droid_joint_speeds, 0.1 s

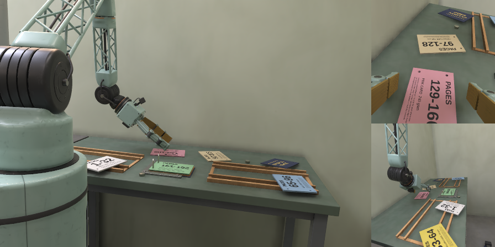R joints -57 51 117 101 -54 -15, 611 413 52, 65 -45 -61, -57 -82 0, 130. Torso joints 164. Base. Camera -47 -733 369, 54 82 -17, 84 -54 5

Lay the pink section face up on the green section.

[0.01, 0.10, -0.02, -0.07, 0.02, 0.11, 0.26, 0.000, 0.000, 0.000, 0.00]
